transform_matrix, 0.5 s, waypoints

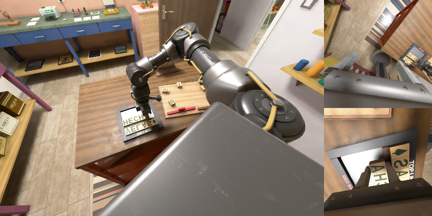R 454 -254 897, 0 0 -100, -94 34 0, 42. L 583 237 1314, 1 0 -100, 0 -100 0, 110. Base. Head -43 53. Camera 88 -51 1489, 45 -41 -79, -68 -73 -1
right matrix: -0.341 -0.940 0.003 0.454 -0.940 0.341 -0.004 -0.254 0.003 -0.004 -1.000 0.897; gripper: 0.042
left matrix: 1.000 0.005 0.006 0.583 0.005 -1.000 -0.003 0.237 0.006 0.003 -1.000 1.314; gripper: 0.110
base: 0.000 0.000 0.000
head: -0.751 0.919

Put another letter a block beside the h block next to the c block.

right matrix: -0.341 -0.940 0.001 0.454 -0.940 0.341 -0.001 -0.254 0.000 -0.001 -1.000 0.897; gripper: 0.057
left matrix: 1.000 0.005 0.006 0.583 0.005 -1.000 -0.004 0.238 0.006 0.004 -1.000 1.314
base: 0.000 0.000 0.001
